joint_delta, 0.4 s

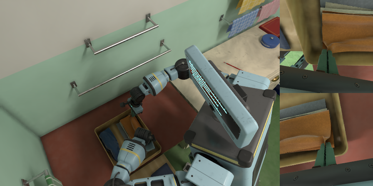R joints 103 8 -97 72 84 -67 -1, 548 34 59, 8 19 -98, 92 -40 0, 2. L joints 106 47 -107 127 -96 65 132, 341 142 65, -12 -21 -97, 80 -59 3, 2. Torso joints 445. Base. Camera 142 491 1220, 33 -45 -83, -83 -56 -3

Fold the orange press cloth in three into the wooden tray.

R497499501492500501493516 L497502498505493498504516 B500500500
